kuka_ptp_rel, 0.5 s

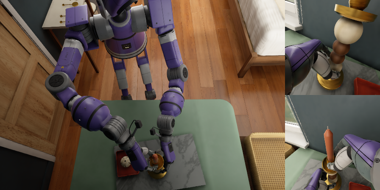R joints 117 23 -96 71 -105 40 -106, 691 16 1038, 5 56 -82, 100 -9 0, 12, tips 14 29 124, 15 67 126, 6 44 68, -10 41 61. L joints 63 12 -37 72 12 -44 80, 691 25 863, 34 -63 -70, -88 -47 -1, 29, tips 17 -16 124, 17 -76 125, 6 -45 63, -10 -43 55. Torso joints 437. Base. Camera 813 16 1828, -48 1 -88, 19 98 -9

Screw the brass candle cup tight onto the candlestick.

R: PTP_REL {A1 -0.39, A2 -15.96, A3 1.52, A4 -1.81, A5 -26.31, A6 42.14, A7 57.38}
R: GRIP(0.0)
R: SET_index({index_x 0.1, index_y -1.6, index_z -1.6})
R: SET_middle({middle_x 0.2, middle_y 1.1, middle_z -4.8})
R: SET_ring({ring_x 0.0, ring_y 1.0, ring_z -3.4})
L: PTP_REL {A1 0.16, A2 0.12, A3 0.07, A4 0.43, A5 0.09, A6 -0.36, A7 -0.02}
L: GRIP(13.6)
SET_torso({t1 -1.7})
